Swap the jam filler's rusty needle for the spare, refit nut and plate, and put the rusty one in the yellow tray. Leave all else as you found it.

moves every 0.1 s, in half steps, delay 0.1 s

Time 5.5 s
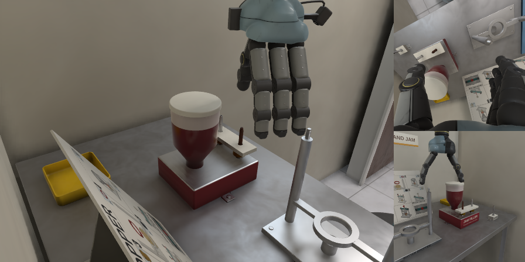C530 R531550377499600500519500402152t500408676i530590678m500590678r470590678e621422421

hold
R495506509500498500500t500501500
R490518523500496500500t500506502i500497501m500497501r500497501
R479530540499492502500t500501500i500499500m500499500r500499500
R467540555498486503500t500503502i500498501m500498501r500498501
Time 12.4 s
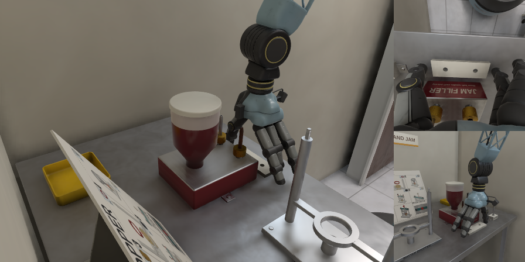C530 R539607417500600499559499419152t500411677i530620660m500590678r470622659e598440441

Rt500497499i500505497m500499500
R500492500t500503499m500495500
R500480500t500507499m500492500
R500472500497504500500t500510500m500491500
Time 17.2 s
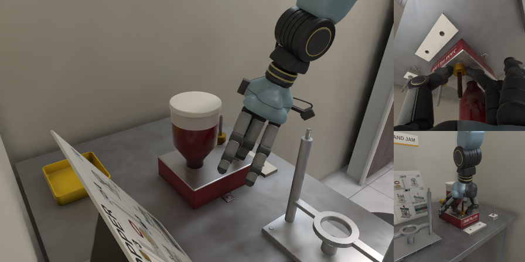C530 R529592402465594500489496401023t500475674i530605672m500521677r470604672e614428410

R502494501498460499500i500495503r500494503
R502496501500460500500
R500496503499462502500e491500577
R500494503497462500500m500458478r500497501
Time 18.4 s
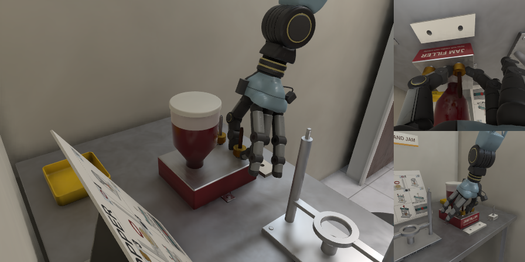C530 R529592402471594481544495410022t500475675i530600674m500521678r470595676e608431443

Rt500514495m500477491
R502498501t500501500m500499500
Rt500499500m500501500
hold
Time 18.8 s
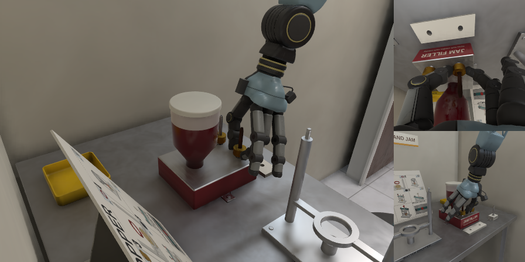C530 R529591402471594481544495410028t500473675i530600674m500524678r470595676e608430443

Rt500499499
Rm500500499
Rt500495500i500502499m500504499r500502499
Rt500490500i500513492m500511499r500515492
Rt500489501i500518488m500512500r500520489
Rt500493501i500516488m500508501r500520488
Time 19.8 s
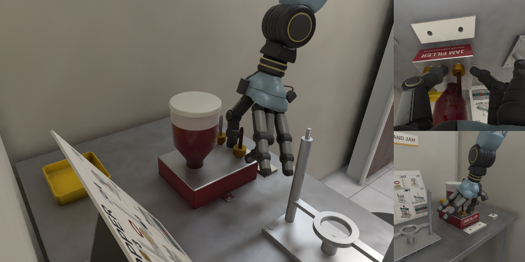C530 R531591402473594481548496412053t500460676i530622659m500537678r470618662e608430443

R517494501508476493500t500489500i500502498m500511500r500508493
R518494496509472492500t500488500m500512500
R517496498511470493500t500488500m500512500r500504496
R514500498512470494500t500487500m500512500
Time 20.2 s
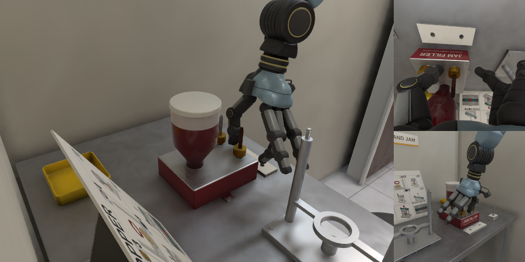C530 R535590402482597484567500426083t500446676i530624657m500553678r470625657e609430445

R513502500512470494500t500487500m500512500e496502489
R511504499512468494500
R510504500514468495500
R508504503514470495500
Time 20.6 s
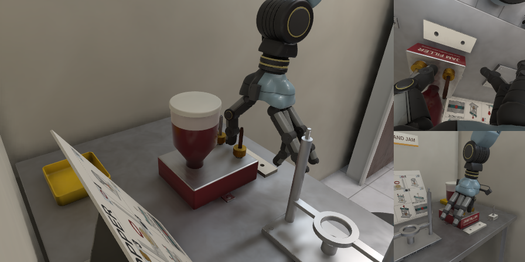C530 R538591402488599489581503442103t500436676i530624657m500562678r470625657e608431443

R508506503512470497500
R508508506514470498500
R508506506514470498500
R508504506513474500500
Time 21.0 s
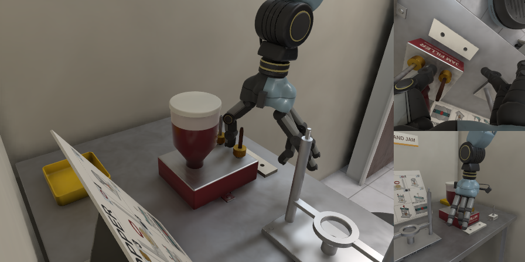C530 R539593403492600497593506463104t500435676i530624657m500562678r470625657e606432441

R508504506510478500500
R508502503507484501500
R504500498504490501500
R498500480
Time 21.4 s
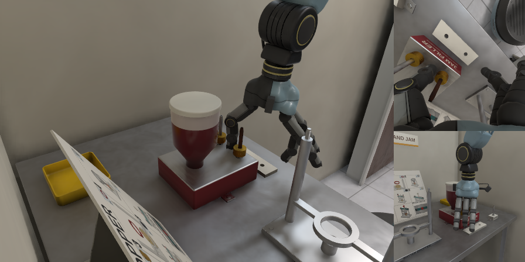C530 R541593404491600501597509475104t500435676i530624657m500562678r470625657e606432439

R492500461
R498500450
R511500447500498500500
R532498459t500506501
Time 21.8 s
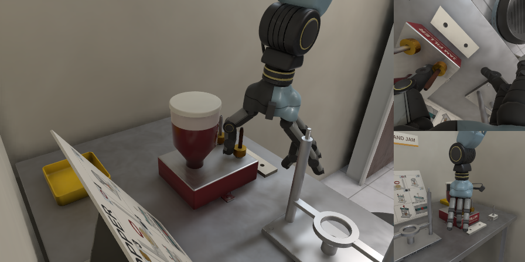C530 R541593394491600502597509476110t500429675i530624657m500562678r470625657e605433433

R549498480
R554498509t500508501
R546500536t500508501
R519500553
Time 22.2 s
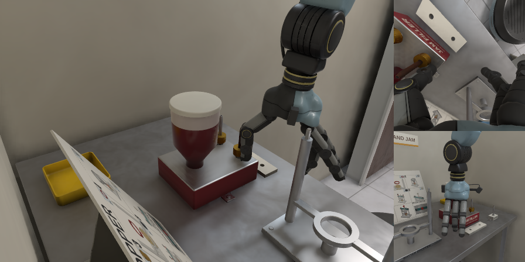C530 R550593394491600502597509478102t500437676i530624657m500562678r470625656e610429432

R490500555t500501500
R465500538t500497500
R451500517t500494500
R449500488t500489500
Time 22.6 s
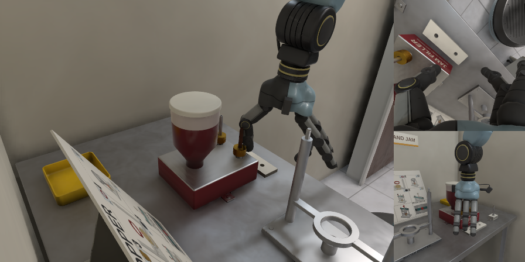C530 R545593404491600502597509475095t500444677i530624657m500562678r470625656e609430438

R457500461t500488499
R480498441t500490499
R506498441t500497499
R530498458t500502500
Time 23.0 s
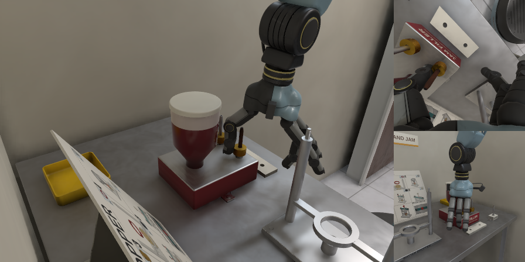C530 R541593394492600502597509476111t500428675i530624657m500562678r470625656e605432434

R546498480t500505500
R552498508t500506501
R547500534t500508501
R520500556t500506501
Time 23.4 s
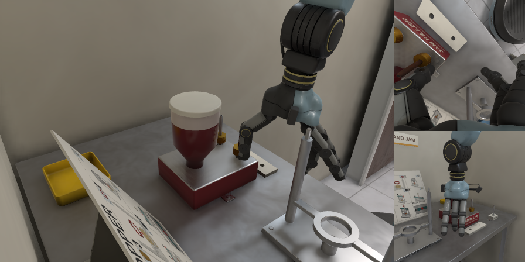C530 R551592395491600502597509478103t500436676i530624657m500562678r470625656e610429432

R491500564
R462500542
R450500515t500494500
R448500485t500491500
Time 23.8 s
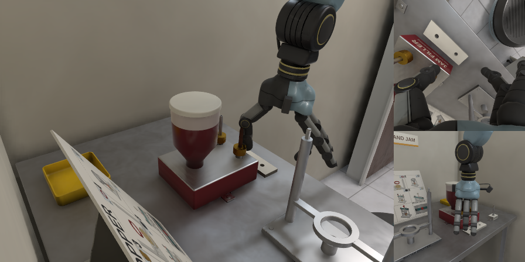C530 R544592404492600502596509475098t500441677i530624657m500562678r470625656e609430438

R457500461t500490499
R480500444t500493499
R509500443t500499499
R532498459t500503500
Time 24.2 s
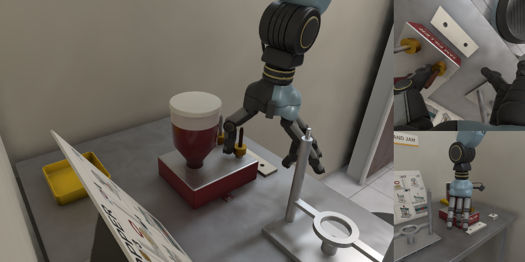C530 R541592394492600502597509476111t500428675i530624657m500562678r470625656e605432434

R546498480t500505501e522482472
R551498509t500507501e528478487
R547498534t500508501e527480508
R520498556t500506501
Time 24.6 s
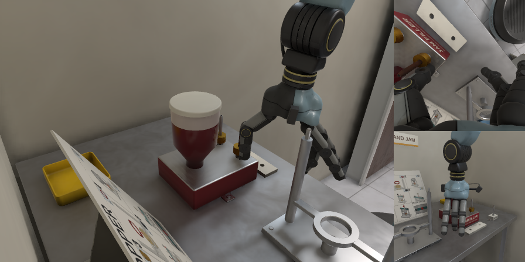C530 R551592396491600502597509478103t500436676i530624657m500562678r470625656e610428431

R489500563t500502500
R464500540t500498500
R450500515t500494500
R447500487t500491500
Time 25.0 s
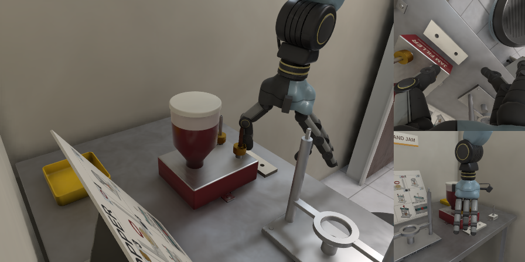C530 R544592404492600502596509475097t500442676i530624657m500562678r470625656e609429438

R457500461t500489499
R480498441t500492499
R507500442
R532498459
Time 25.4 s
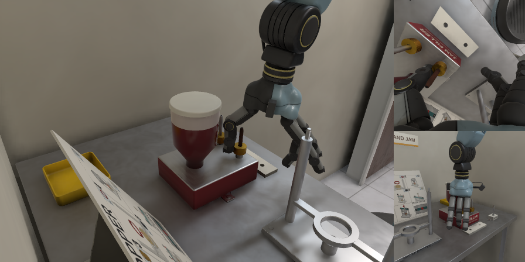C530 R540592395492600502597509475111t500428675i530624657m500562678r470625656e606432434

R546498480t500505501
R552498508t500507501
R547500534t500508501
R521500554t500506501
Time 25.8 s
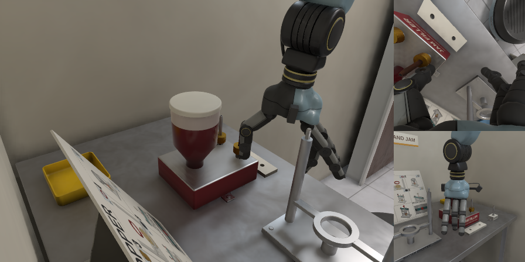C530 R551592396491600502597509478103t500436676i530624657m500562678r470625656e611428432

R492500562t500502500
R462500542t500498500
R449500516t500494500
R448500485t500491500
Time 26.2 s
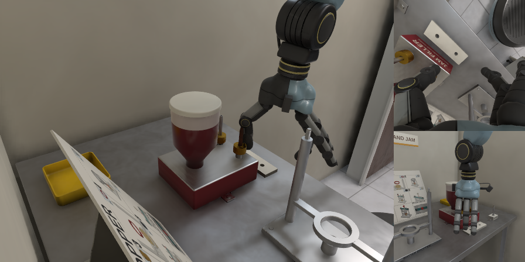C530 R544592404492600502596509475098t500441677i530624657m500562678r470625656e609429438

R457500464t500490499
R476498463t500493499
R495500483
Rt500501500
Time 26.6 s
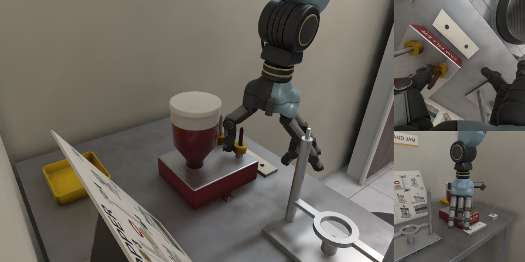C530 R539592399492600502597509476108t500431675i530624657m500562678r470625656e606432436

Rt500502500
R500500500t500503500
Rt500504500
R496498502t500502501m500498500
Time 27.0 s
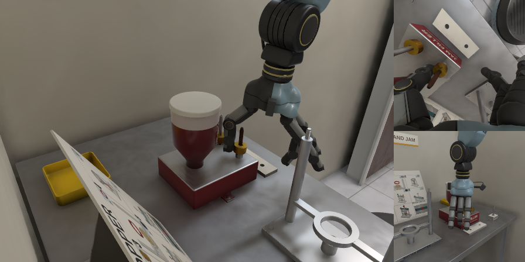C530 R539592399491600502597509476108t500431675i530624657m500562678r470625656e606432436

R485498503497500500500m500495500
R474496507491500498500m500491500
R470492512484500498500t500501500m500489500e492512549
R470486515478498498500m500488500e497512569
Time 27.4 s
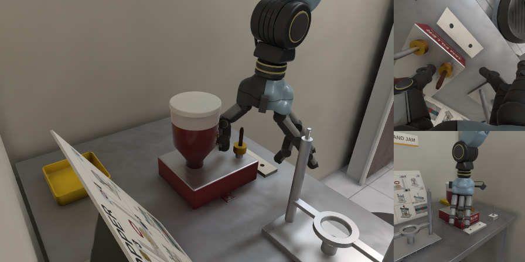C530 R535591401493600496597506476098t500433676i530624657m500555678r470625656e604434443

R479478514476498499500m500488500e501514587
R484474518474500497500m500488500e506516596
R486472517475498496500m500489500e507518592
R487478513477498497500t500507500m500496499r500499501
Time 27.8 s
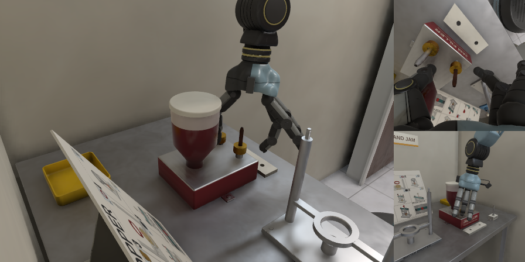C530 R530585404495597476597499477082t500433676i530624657m500539678r470625656e605437461

R489490507480500497500t500520500i500496503m500482496r500495505
R493508502481500498500t500507500i500501500m500498500r500500501
R495520496487498500500t500505500m500499501
R498524493t500503500m500504502
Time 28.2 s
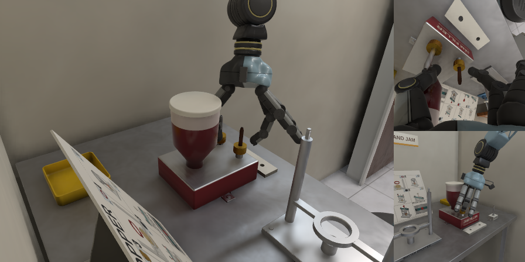C530 R529586404496594466597496477066t500444676i530625657m500533677r470624658e604443473

R499518492498500499500t500507500
R501510496t500510500
Rt500512500
Rt500512500
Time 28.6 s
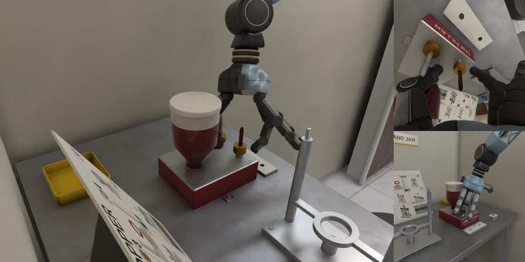C530 R529589403497594465597495477057t500454676i530625657m500535678r470623658e602445474

Rt500503500i500499501m500495499
Rt500513497i500496503m500477493r500498501
Rt500501500i500499500m500501500r500501499
R500492503t500504500i500501499r500502498
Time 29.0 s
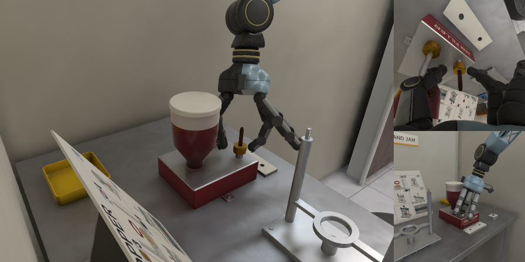C530 R529589403497594466597495477037t500463675i530622659m500523675r470620661e602445474

R501482506m500513503r500503497
Rm500506501r500505496
R500498500m500502500
R498510496
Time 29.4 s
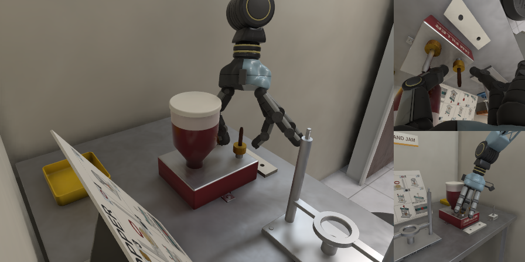C530 R529587404497594466597495477049t500463676i530625657m500535678r470622660e603444474

R499514494
R501510496
hold
R500500500m500499500
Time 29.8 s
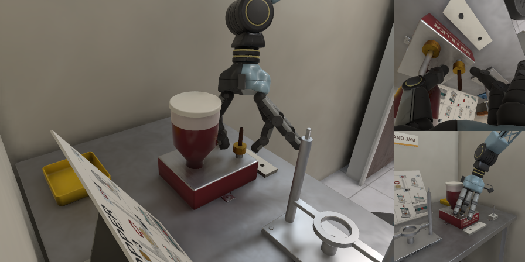C530 R529589403497594465597495477048t500463676i530625657m500535678r470623658e602445474

hold
Rt500501500r500501499
Rt500504500m500496500
Rt500508500m500493500
Rt500510500m500490500r500502498
Rt500512500m500489500
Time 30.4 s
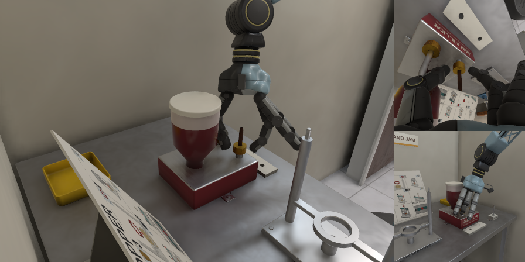C530 R529589403497594466597495477033t500471676i530625657m500527678r470622659e602445474

Rt500501500m500498500
Rt500504499i500497503m500493498r500501499
Rt500508497i500493506m500487495r500497502
Rt500512496i500493506m500482494r500494505
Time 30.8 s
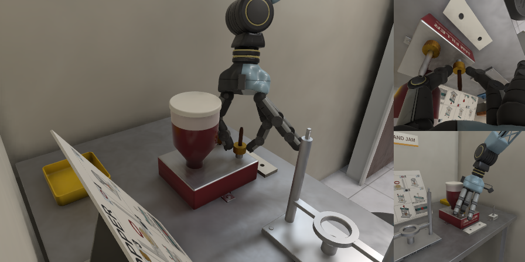C530 R529589403497594466597495477024t500474675i530621660m500522677r470618663e602445474

R500498500i500492506r500492506
R500494500i500492506r500494504
R500480500t500511497i500492506m500485495r500496503
R500464500i500492505r500499501
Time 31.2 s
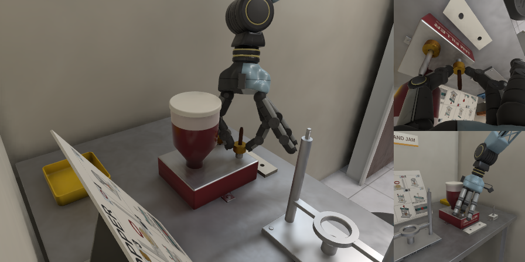C530 R529587403497594466597495477023t500475675i530613666m500522677r470607671e603444474

R500448500i500492505
R500438500i500492505
R499436504500502500500i500492505
R498442509i500493504
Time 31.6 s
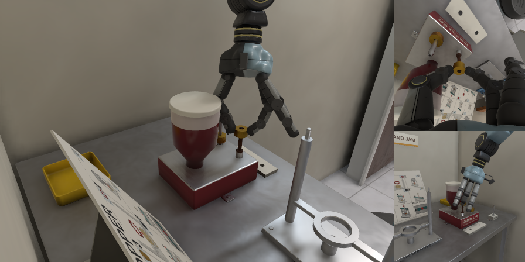C530 R529573403496594466597495477023t500475675i530602673m500522677r470608670e610438473

R489460530500504500500
R481480554500508500500
R474496576498512499500
R470508591498512499500i500498501r500499500e509512535
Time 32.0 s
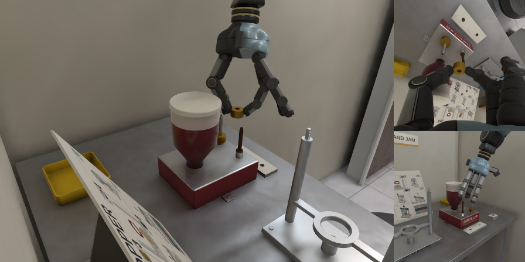C530 R524569416494594466595495470023t500475675i530599675m500522677r470608670e614436478

R467514601500514500500e506516535
R465516600500514500500e505518539
R467518601500514500500r500495503
R468518599502514501500i500499500r500493504
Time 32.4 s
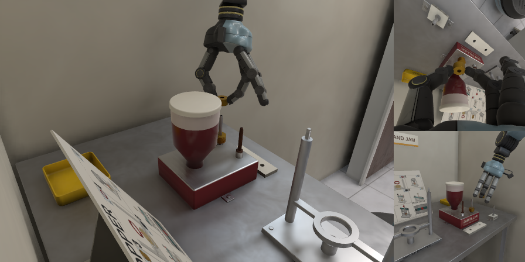C530 R518572436492594466592494462023t500475675i530598675m500522677r470607671e614441486

R471522589502514501500
R475528574502512501500
R483532548500508500500i500498501r500497501
R493532522500506500500
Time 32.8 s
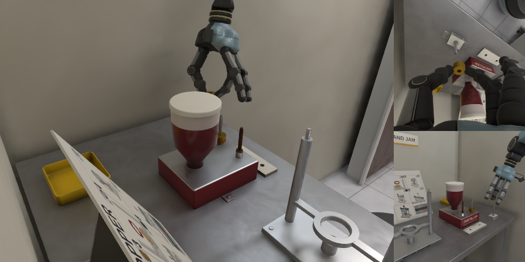C530 R512578452489594467589494454023t500475675i530596676m500522677r470600674e613447493

R501520506r500497501
Rr500496501
R500498500502500501500
hold
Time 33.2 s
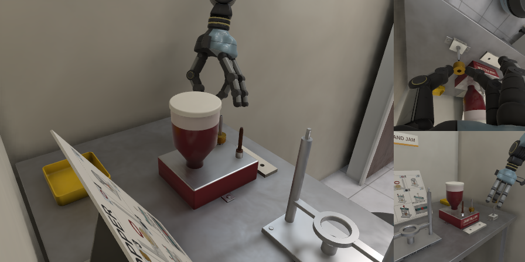C530 R512581453488594467588495453023t500475675i530595677m500522677r470595676e612448494

R500500500
R500514497503500500500
R500530497507500501500
R500540497507500501500
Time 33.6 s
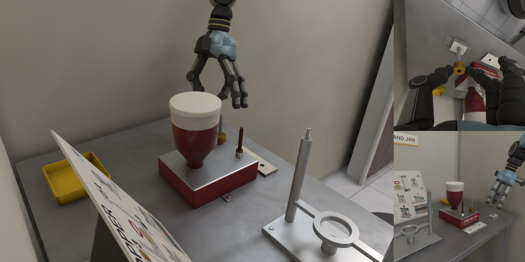C530 R512585452488595470588497453023t500475675i530595677m500522677r470594676e611448492

R501540498
R502540501
R500540500
R500538500
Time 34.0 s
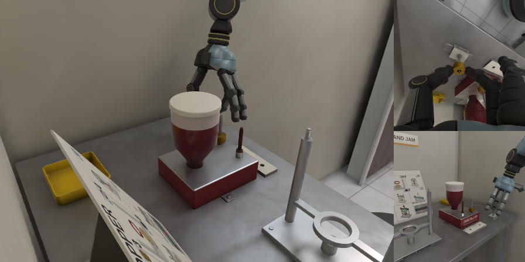C530 R512594452488595471588497453023t500475675i530595677m500522677r470594676e607452492

R500534500
R502530501
R500524500
R500516500
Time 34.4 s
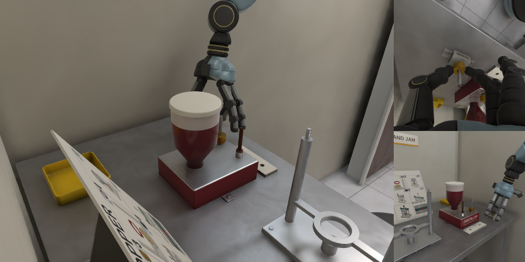C530 R512601453488595471588497453023t500475675i530595677m500522677r470594676e604456493

R500506500
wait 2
R500500500t500509497m500487495
R500502500t500504499m500494498
Rt500499500m500500501
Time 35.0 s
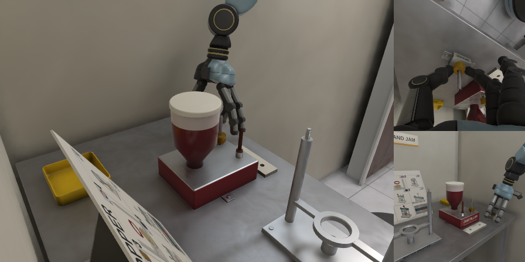C530 R512601453488595471588497453024t500475675i530595677m500522677r470594676e603457493

Rm500501500
Rt500499500
Rt500499500m500501499
Rt500498500i500502499m500502500r500502499
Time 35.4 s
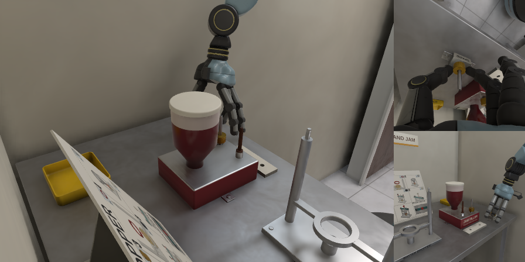C530 R512601453488595471588497453027t500473676i530595677m500524678r470594676e603457493

Rt500493500i500509496m500507500r500509496
Rt500490500i500517491m500510500r500516492
Rt500492500i500521487r500517490
Ri500517488m500505500r500516489
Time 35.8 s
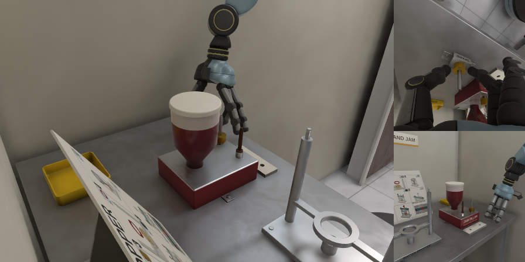C530 R512601453488595471588497453044t500465676i530610669m500533678r470608669e603457493

R502496501t500501500i500513490m500499500r500514490
R503480505i500508493
R504462508i500505495r500507495
R506450502498498499500i500502498r500503497
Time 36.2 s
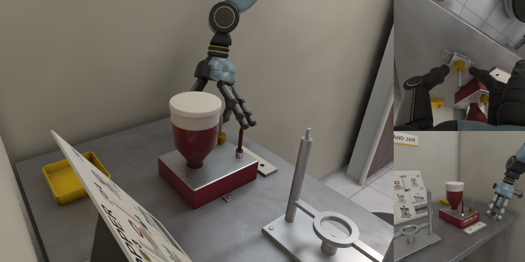C530 R513596454488595471588497453043t500466676i530620661m500532677r470623658e606454493

R507446488498496499500i500505496r500502498
R508442458498494499500i500505496m500500501e517464475
R512442433498492499500e511460463
R516444418498492499500
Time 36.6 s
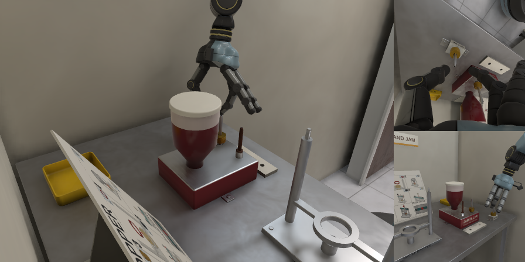C530 R515585445489595470590496456043t500466676i530624657m500532678r470624657e610447489

R521448418498492499500
R529454414498490499500
R535458410496490499500
R538468413496492499500
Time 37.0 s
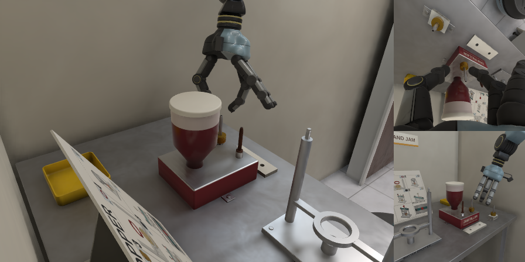C530 R522573424492594467593495463043t500466676i530623658m500532678r470624657e613439481

R539480414497492498500
R535496416498492499500
R528512425498492499500
R517530450
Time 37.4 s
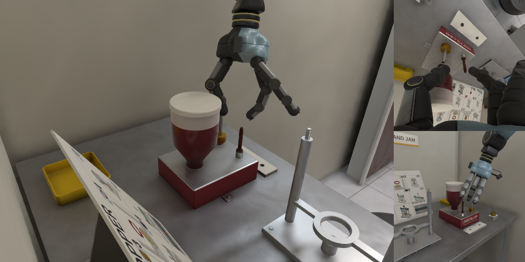C530 R528573408494594466595494468043t500466676i530623658m500532678r470624657e612436474

R506542469498496499500
R499538482
R499528489
R499514494
